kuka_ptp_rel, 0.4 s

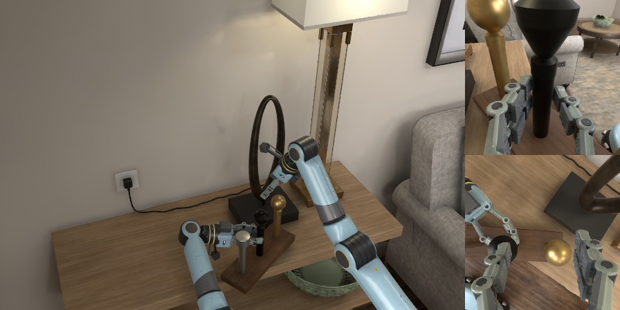R joints 129 -12 31 11 -110 160, 730 -37 1056, 45 19 -87, 60 -79 14, 72. L joints 99 -3 30 82 -105 -73, 694 12 891, -24 -95 -18, -97 25 -2, 25. Torso joints 91. Camera -428 570 2100, 75 -31 -58, -38 -93 1

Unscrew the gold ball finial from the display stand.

R: PTP_REL {A1 0.04, A2 -0.01, A3 -0.08, A4 -0.01, A5 0.04, A6 0.00}
L: PTP_REL {A1 -0.15, A2 -1.95, A3 -2.82, A4 -1.57, A5 2.14, A6 -2.77}
L: GRIP(0.0)
